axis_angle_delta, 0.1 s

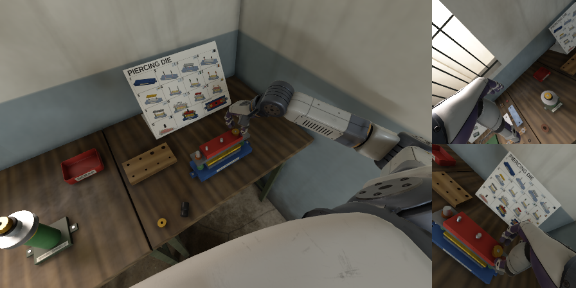R 502 -284 1002, 2 0 -100, 95 30 2, 36, tips 15 21 124, 24 73 125, 6 72 125, -10 40 66, -21 39 59. L 357 514 1380, 0 0 -100, -100 0 0, 96, tips 15 12 123, 21 -106 124, 4 -106 125, -13 -107 122, -28 -104 102. Base. Head -24 53. Camera 117 -30 1514, 55 -24 -80, -41 -91 0

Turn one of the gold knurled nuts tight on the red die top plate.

right position: 0.0 0.1 0.0; rotation: 0.00 0.00 1.00 10.5; gripper: 3.7; thumb: 0.0 -0.1 0.0; index: 0.1 0.0 0.0; middle: 0.0 0.0 0.0; ring: 0.0 0.1 0.0; little: 0.0 0.0 0.0
left position: 0.0 0.0 0.0
base: 0.0 0.0 0.0
